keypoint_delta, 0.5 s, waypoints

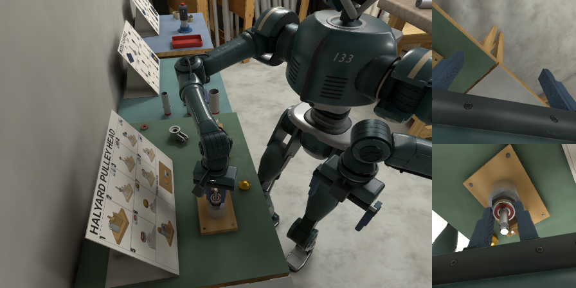R -12 643 451, 0 100 1, -97 -1 24, 31. L 264 532 342, 0 100 1, 66 1 -76, 110. Base. Camera 746, -1 69 72, 100 2 0

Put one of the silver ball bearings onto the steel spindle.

R500504500514501496485500503 L500500500 B500500500
